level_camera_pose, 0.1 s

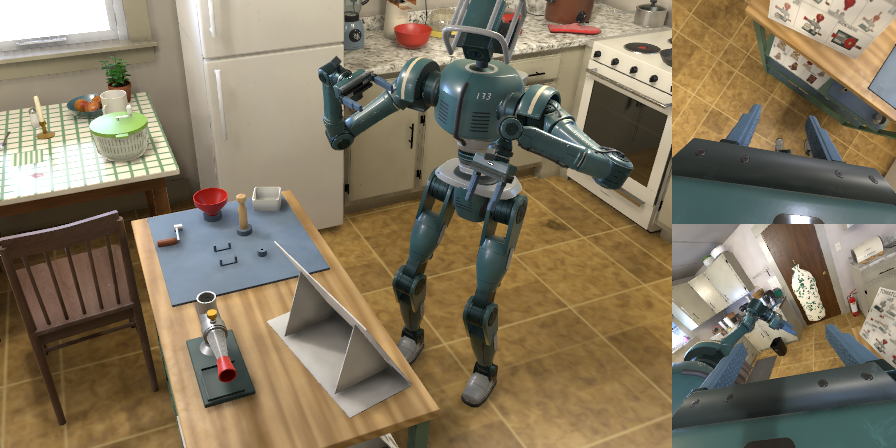R 110 719 1799, 62 7 -78, -76 28 -58, 110. L 388 903 1515, -31 90 -29, -69 0 73, 62. Base. Camera 1248, 0 54 84, 100 0 0
R527680700562507422424528442110 L597726629469590471431500573062 B500500500

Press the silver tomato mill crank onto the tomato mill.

B501469536
